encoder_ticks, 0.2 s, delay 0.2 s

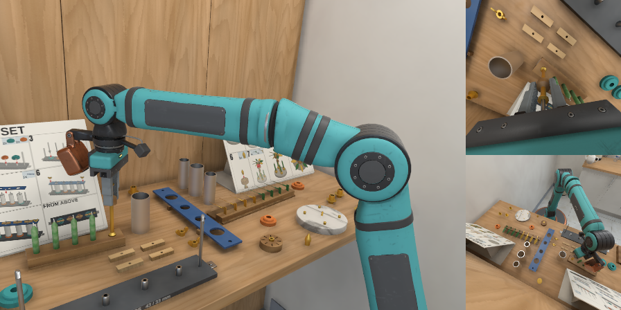R joints -22 14 78 0 88 -14, 748 273 127, 0 0 -100, -59 81 0, 25. Camera 56 700 517, 59 -74 -32, -77 -64 8
1801,2206,2934,2048,3051,1884,25

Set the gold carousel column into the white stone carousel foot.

1811,2201,2842,2050,3143,1846,0
